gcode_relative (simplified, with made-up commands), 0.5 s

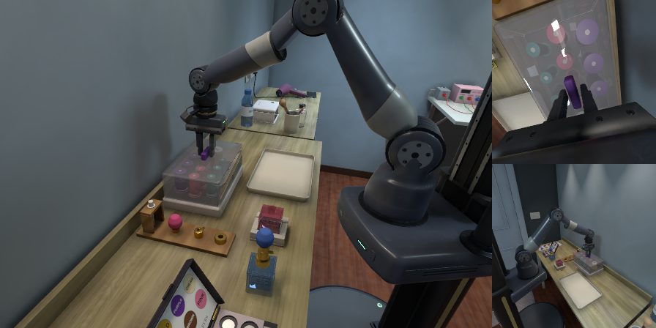R 527 -279 939, 0 0 -100, 93 -36 0, 27. Base. Camera 527 545 1344, -13 -87 -48, -99 13 4

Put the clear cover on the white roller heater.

G91 G1 X-1.6 Y0.0 Z23.4 A0.1 B0.1 C0.0 S43.5
